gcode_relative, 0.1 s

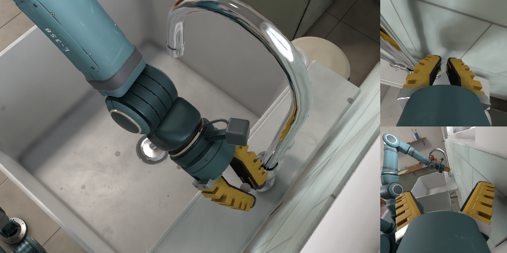R 459 -89 657, 2 100 -7, 99 -3 -11, 87. L 486 527 441, 83 14 -54, 16 -99 0, 10. Camera 509 352 975, -25 33 -91, 77 64 3

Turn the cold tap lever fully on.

T2 G91 G1 X-6.1 Y0.0 Z-1.2 A0.0 B0.0 C0.0 S3.8
